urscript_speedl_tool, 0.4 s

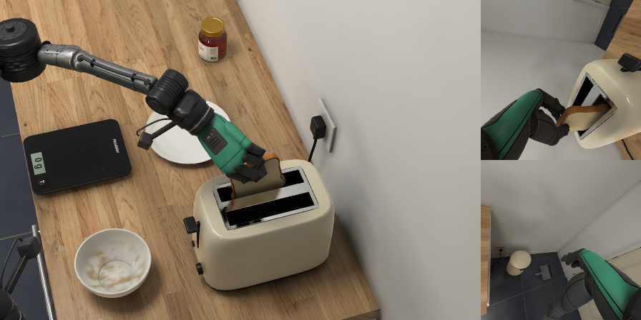R -213 1090 442, 0 100 0, 89 0 -46, 96, tips 15 -12 123, 21 106 124, 4 106 125, -13 107 122, -28 104 102. L 65 1179 894, 65 71 27, -39 1 92, 8, tips 15 -34 124, 24 -56 125, 6 -56 125, -10 -41 65, -22 -40 59. Camera 1442, 3 79 61, 100 -3 0

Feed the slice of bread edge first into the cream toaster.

speedl(in_tool([0.000, 0.000, 0.000, 0.00, 0.00, 0.00]), a=5) # right
rq_move(0) # right
set_thumb([0.000, 0.000, 0.000]) # right
set_index([0.000, 0.000, 0.000]) # right
set_middle([0.000, 0.000, 0.000]) # right
set_ring([0.000, 0.000, 0.000]) # right
set_little([0.000, 0.000, 0.000]) # right
speedl(in_tool([0.044, -0.005, 0.045, 0.00, 0.00, 0.00]), a=5) # left
rq_move(238) # left
set_thumb([0.000, 0.000, 0.000]) # left
set_index([0.000, 0.000, 0.000]) # left
set_middle([0.000, 0.000, 0.000]) # left
set_ring([0.000, 0.000, 0.000]) # left
set_little([0.000, 0.000, 0.000]) # left
